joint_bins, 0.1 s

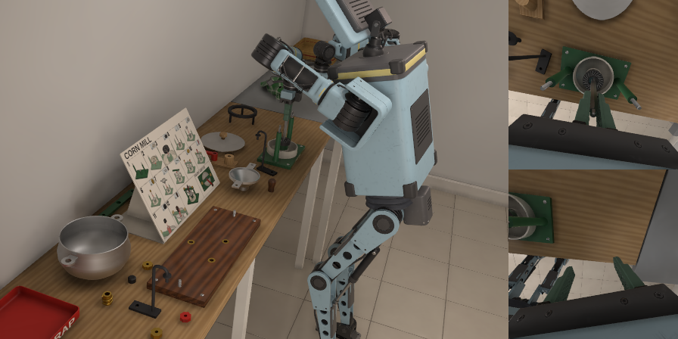R joints 129 71 -112 130 94 -84 29, 362 -317 182, -1 0 -100, 46 -89 0, 71. L joints 130 -1 -113 99 -70 65 -81, 381 -62 169, 0 0 -100, 14 -99 0, 12. Torso joints 466. Base. Camera -421 1863 1020, 38 -80 -47, -87 -48 10

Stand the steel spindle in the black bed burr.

128 128 128 128 128 128 128 166 127 128 127 128 127 127 128 0 128 128 128 128
